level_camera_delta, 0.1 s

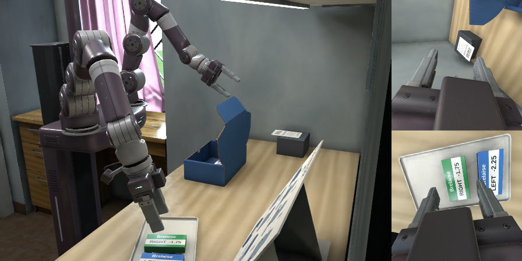R -94 449 753, 31 95 -2, -5 0 -100, 68. L 140 258 1411, 76 54 -35, -49 84 23, 65. Base. Camera 535, 0 30 96, 100 2 0

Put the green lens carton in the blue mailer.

R501511500500500500497 L500500500500500500500 B500500500
